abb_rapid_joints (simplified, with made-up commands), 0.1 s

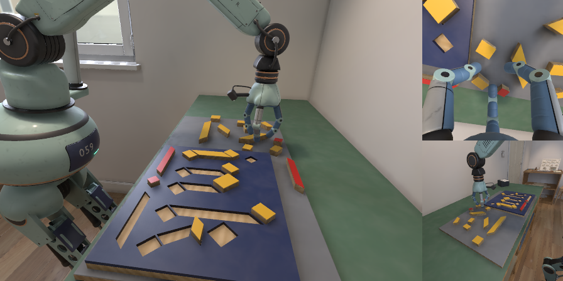R joints -5 45 76 -2 52 -68, 585 53 65, -1 -2 -100, 27 96 -2, 44, tips 0 -30 147, 26 15 146, -26 15 146. Torso joints 277. Base. Camera 514 -565 324, -10 90 -43, 99 12 2
MoveAbsJ [-5.5,44.6,76.0,-2.2,52.1,-67.6], v10, fine, tool0;
g_MoveTo 43.9;
Set_thumb [0.0,-30.1,147.1];
Set_index [26.2,14.9,146.5];
Set_middle [-25.6,14.8,146.3];
Set_torso [276.7];
Set_base [0.0,0.0,0.0];

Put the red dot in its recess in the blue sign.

MoveAbsJ [-7.3,51.3,62.8,-1.4,58.1,-61.9], v600, fine, tool0;
g_MoveTo 43.8;
Set_thumb [0.0,-30.8,147.3];
Set_index [26.4,14.9,146.5];
Set_middle [-25.4,14.8,146.4];
